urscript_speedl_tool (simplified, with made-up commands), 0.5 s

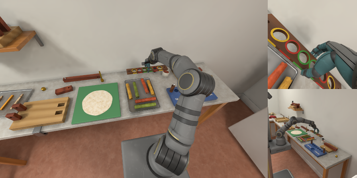R 102 517 638, 0 100 1, -17 -1 99, 48, tips 13 8 104, 18 69 105, 3 69 105. Base. Head -10 50. Camera 629, 0 77 64, 100 0 0

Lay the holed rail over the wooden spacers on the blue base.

speedl(in_tool([-0.202, -0.125, -0.033, 0.01, 0.00, 0.00]), a=5)
rq_move(149)
set_thumb([0.000, 0.000, 0.000])
set_index([0.000, 0.000, 0.000])
set_middle([0.000, 0.000, 0.000])
set_base([0.000, 0.000, 0.000])
set_head([0.00, 0.00])
